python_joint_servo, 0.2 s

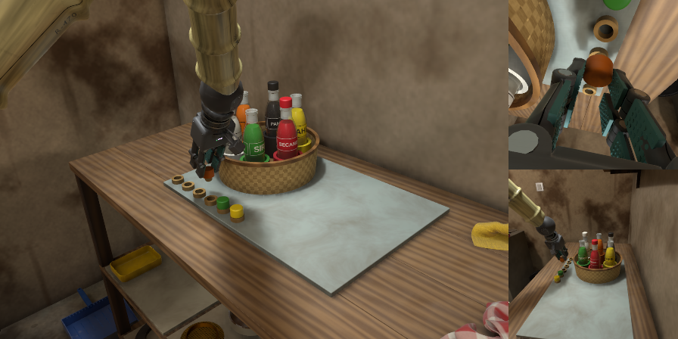R joints 131 10 27 106 4 -19 -74, 737 44 117, 10 49 -87, -98 19 -1, 28. Torso joints 589. Camera 142 -732 581, 62 64 -45, 69 -72 -6
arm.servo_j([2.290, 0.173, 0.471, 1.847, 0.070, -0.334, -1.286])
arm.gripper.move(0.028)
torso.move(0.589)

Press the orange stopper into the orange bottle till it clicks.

arm.servo_j([2.341, 0.135, 0.486, 1.795, 0.096, -0.416, -1.247])
arm.gripper.move(0.000)
torso.move(0.590)
